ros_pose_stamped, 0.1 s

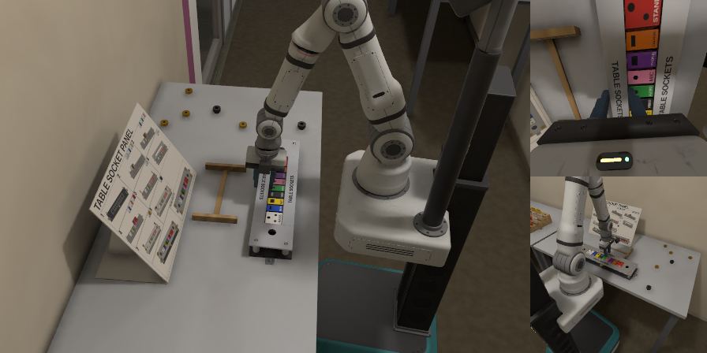R 395 55 58, 6 1 -100, -99 -11 -6, 33. Base. Camera 179 1176 1145, 14 -72 -68, -98 -20 1
pose: {position: {x: 0.3948, y: 0.0545, z: 0.0584}, orientation: {x: -0.744, y: 0.668, z: -0.018, w: 0.024}}
gripper: {position: 0.0335}
base: {forward: 0.0000, left: 0.0000, turn_left: 0.000}

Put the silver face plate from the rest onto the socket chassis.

pose: {position: {x: 0.3947, y: 0.0546, z: 0.0584}, orientation: {x: -0.744, y: 0.668, z: -0.018, w: 0.024}}
gripper: {position: 0.0485}
base: {forward: 0.0002, left: 0.0000, turn_left: 0.000}
